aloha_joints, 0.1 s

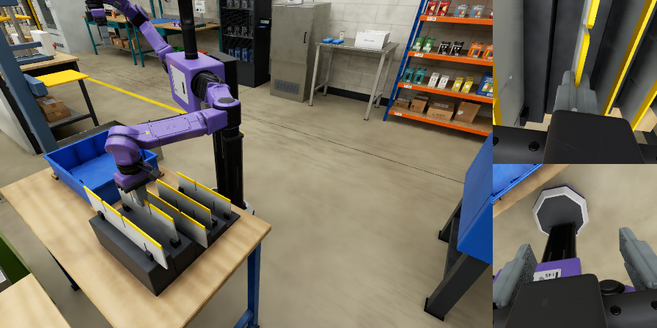R joints 160 39 64 90 21 -147 108, 378 -192 545, 0 0 -100, 0 -100 0, 94. L joints 108 79 74 77 -50 -113 -35, 483 570 207, 0 0 -100, -93 -35 0, 3. Torso joints 768. Base. Camera 525 1249 763, -43 -70 -57, -85 53 -1
[1.883, 1.385, 1.293, 1.351, -0.875, -1.972, -0.603, 0.04, 2.789, 0.679, 1.114, 1.569, 0.368, -2.560, 1.883, 1.00, 0.768, 0.000, 0.000, 0.000]

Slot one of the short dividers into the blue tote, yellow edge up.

[1.976, 1.364, 1.310, 1.370, -0.780, -2.135, -0.534, 0.00, 2.789, 0.681, 1.114, 1.570, 0.368, -2.560, 1.882, 1.00, 0.768, 0.000, 0.000, 0.000]
